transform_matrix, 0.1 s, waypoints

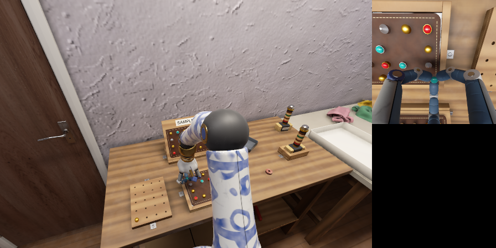R 497 -41 54, -1 0 -100, 51 86 0, 11, tips 0 -13 131, 12 7 131, -12 6 131. Base. Camera 24 123 729, 78 -26 -57, -32 -95 0
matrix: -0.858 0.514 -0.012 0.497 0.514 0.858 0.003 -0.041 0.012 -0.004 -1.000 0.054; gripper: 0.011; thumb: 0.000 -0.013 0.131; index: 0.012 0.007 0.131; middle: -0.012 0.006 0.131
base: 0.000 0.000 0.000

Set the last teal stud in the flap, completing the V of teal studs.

matrix: -0.856 0.516 -0.006 0.520 0.516 0.856 -0.011 -0.092 -0.001 -0.012 -1.000 0.049; gripper: 0.000; thumb: 0.000 -0.005 0.127; index: 0.001 0.001 0.124; middle: 0.000 0.000 0.123
base: 0.000 0.000 0.001
